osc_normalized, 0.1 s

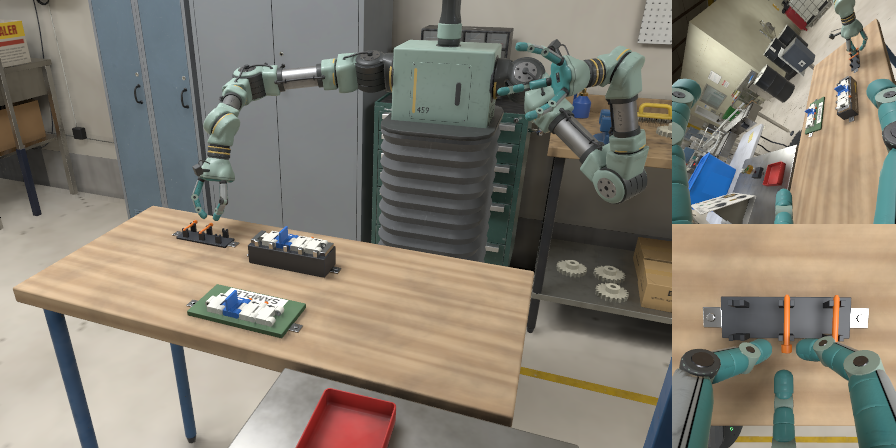R 509 -505 957, 36 0 -93, -47 -87 -18, 25, tips 0 -21 146, 18 10 147, -18 10 147. L 377 219 1321, 49 -86 -12, -83 -42 -37, 142, tips 0 82 147, 71 -41 147, -71 -41 147. Base. Camera 1649 290 1571, -84 -33 -43, -36 93 -1

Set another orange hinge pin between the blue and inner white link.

[0.003, 0.004, -0.005, 0.000, 0.000, 0.000, 0.65, 0.000, 0.000, 0.000, 0.000, 0.000, 0.000, 0.000, 0.000, 0.000, 0.000, 0.000, 0.000, 0.000, 0.000, 0.000, -1.00, 0.000, 0.000, 0.000, 0.000, 0.000, 0.000, 0.000, 0.000, 0.000, 0.000, 0.000, 0.000]
